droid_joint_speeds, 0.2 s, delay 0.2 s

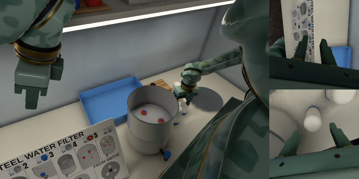R joints 87 78 -119 120 -130 72 55, 311 -374 159, 0 1 -100, -46 -89 0, 67. L joints 132 34 -103 112 -123 127 90, 416 192 521, 26 33 -91, 88 -46 9, 28. Torso joints 456. Base. Camera 91 196 784, 51 -51 -69, -68 -73 3

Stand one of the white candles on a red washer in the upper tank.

[-0.36, -0.25, -0.01, -0.31, -0.06, -0.40, 0.23, 0.39, 0.00, 0.00, 0.00, 0.01, 0.00, 0.00, 0.01, 0.75, 0.000, 0.000, 0.000, 0.00]
